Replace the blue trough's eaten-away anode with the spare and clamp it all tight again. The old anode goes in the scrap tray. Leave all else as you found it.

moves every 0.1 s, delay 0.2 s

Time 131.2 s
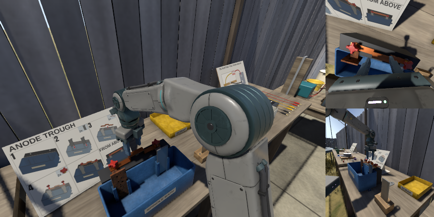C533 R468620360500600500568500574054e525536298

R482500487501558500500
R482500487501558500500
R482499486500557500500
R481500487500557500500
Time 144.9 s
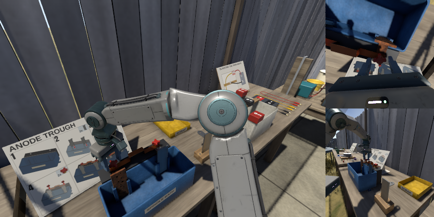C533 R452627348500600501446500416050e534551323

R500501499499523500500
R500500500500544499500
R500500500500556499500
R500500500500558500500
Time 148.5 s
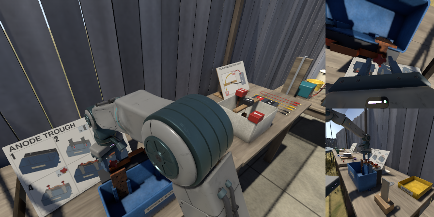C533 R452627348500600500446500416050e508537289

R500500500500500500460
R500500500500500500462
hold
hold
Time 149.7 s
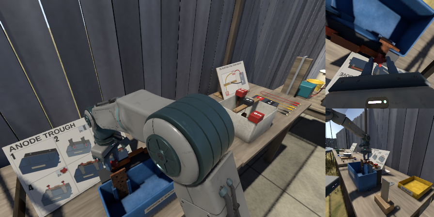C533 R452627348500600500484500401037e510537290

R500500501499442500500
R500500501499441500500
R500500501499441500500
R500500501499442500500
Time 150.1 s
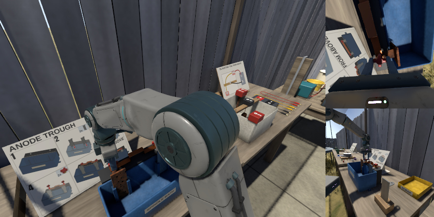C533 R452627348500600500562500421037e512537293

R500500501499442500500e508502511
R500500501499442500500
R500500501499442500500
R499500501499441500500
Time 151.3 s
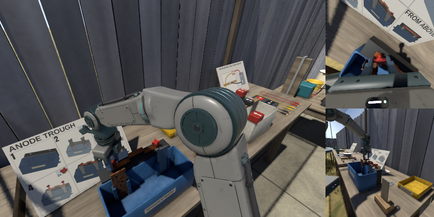C533 R452627348500600501501499600037e521539303

R499499500499442500500
R499499500499441500500e511509518
R499499500498441500500
R499499500498442500500
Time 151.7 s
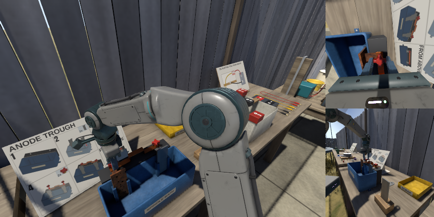C533 R452627348500600501427499569037e526541308

R499499500499442500500
R499499500500442500500
R499499500500441500500
R499499500499441500500
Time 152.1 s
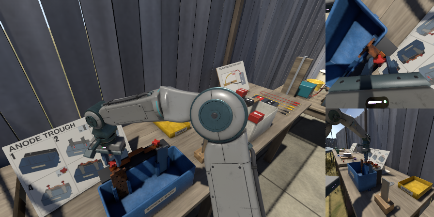C533 R452627348500600500400500493037e530545315

R500499500499444500500
R500499500500459500500
R500499500500476500513
R500499500500489500500
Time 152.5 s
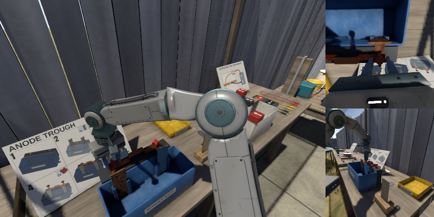C533 R452627348500600500435500424037e534550322

hold
hold
R500500500500504500500
R500500500500523500500
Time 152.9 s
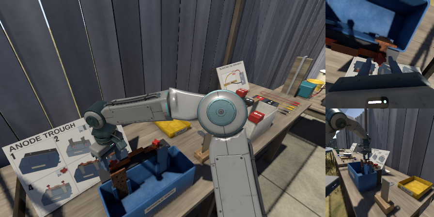C533 R452627348500600500447500415050e534551323

R500500500500544500500
R500500499500556500500
R500500500500559500500
R500500500500559500500
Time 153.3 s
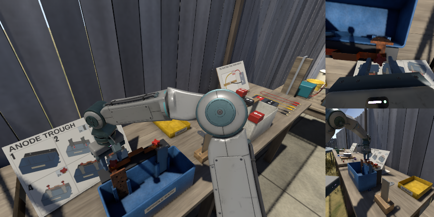C533 R452627348500600500418500443050e531547318

R500500500500558500500
R500500500500558499500
R501500500500558499500
R500499500501558499500
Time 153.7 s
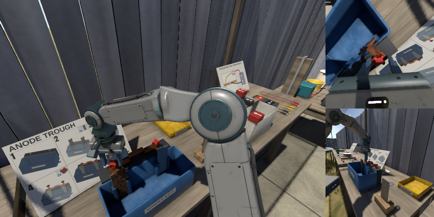C533 R452627348500600500402500522050e527543311

R501500499501558500500
R500500500501558500500
R501500500500558500500
R500499500500558499500
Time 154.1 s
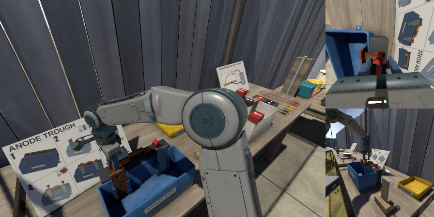C533 R452627348500600500450500587050e523540305

R500500500500558499500
R500500500500559500500
R500500500500559500500
R501500500500558499500
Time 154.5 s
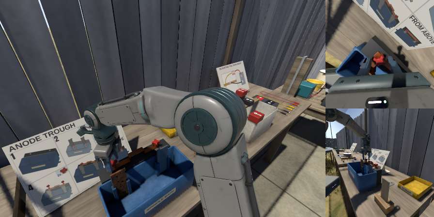C533 R452627348500600500529500596050e519538301

R500500500500558499500
R500500500501558500500
R500499500501558500500
R500500500500558500500
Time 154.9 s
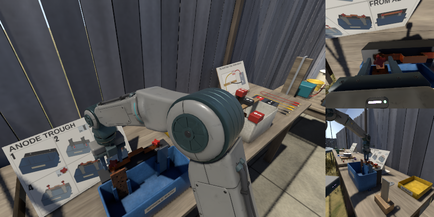C533 R452627348500600500590500543050e516538297

R500500500500558499500
R501500500500559499500e496499496
R500500500501559500500
R501500501501558500500
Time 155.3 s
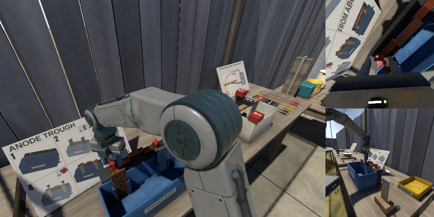C533 R452627348500600500593500464050e513537294

R500500499500558500500
R500499499500558499500
R500500500500558499500
R500500500501558499500
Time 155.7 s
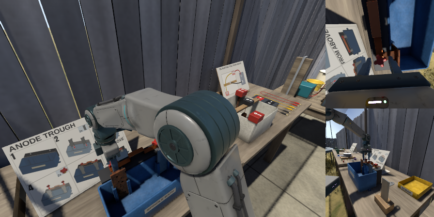C533 R452627348500600500536500407050e511537292

R500500500501556500500
R501500500501541500500
R501500500500525500500
R500500500500511500500
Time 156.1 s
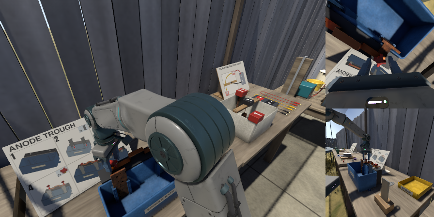C533 R452627348500600500459500409050e509537289

hold
hold
R500500500500499500460
R500500500500500500460
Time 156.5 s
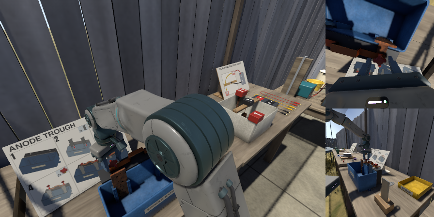C533 R452627348500600500446500416050e509537289

R500500500500500500460
R500500500500500500490
R500500500500500500490
R500500500500500500490
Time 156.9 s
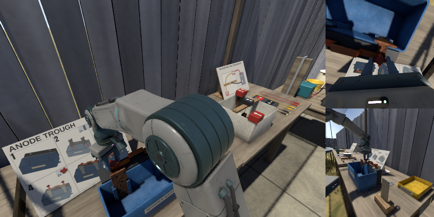C533 R452627348500600500446500416037e509537289

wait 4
R500500500500476500500
R500500500500453500500
R501500500500442500500
R501500500499441500500
R501500501499441500500
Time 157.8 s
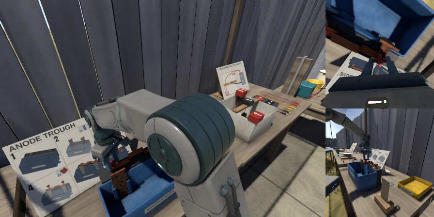C533 R452627348500600500485500401037e510537291

R500500501499441501500
R500500501499441500500
R500500501499440500500
R500500501499440500500
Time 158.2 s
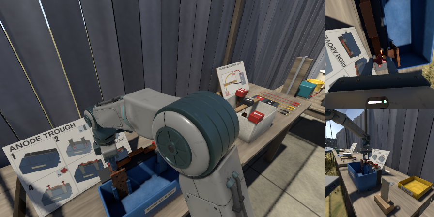C533 R452627348500600500563500422037e513537293

R500499501499441500500
R500499501499441500500
R500499501500441500500
R499499501500440501500
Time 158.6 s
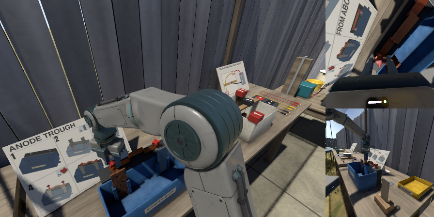C533 R452627348500600500600500495037e515537296

R499499501499440501500
R499499501499441501500
R499499501499441501500
R499499501499441501500e510504513
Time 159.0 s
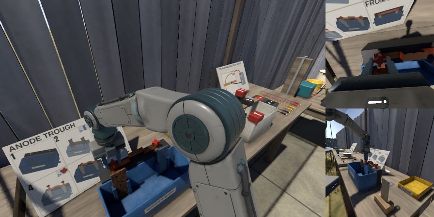C533 R452627348501600500570500571037e518538299

R499499501499440501500
R499499501499440501500
R499499501499441501500
R499499500499441501500
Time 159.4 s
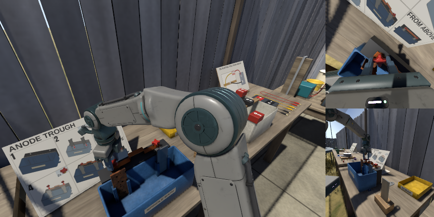C533 R452627348500600501494499600037e522539303

R499499500499443500500
R499499500499458500500
R499499500499475500513
R499499500499489500500
